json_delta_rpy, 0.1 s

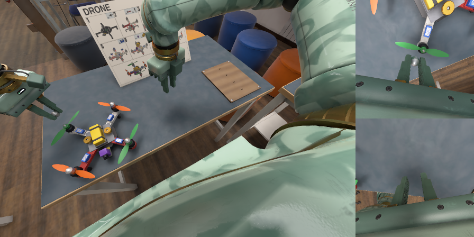R 439 -154 121, 0 0 -100, 36 -93 0, 26. L 516 219 116, 0 0 -100, -75 66 0, 17. Base. Head -29 60. Camera 150 -32 435, 44 -24 -87, -48 -88 0

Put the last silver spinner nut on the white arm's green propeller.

{"left": {"position": {"x": -7.6, "y": 1.4, "z": -3.8}, "rotation": {"roll": 0.1, "pitch": 0.2, "yaw": 2.2}, "grip": 0.07}}
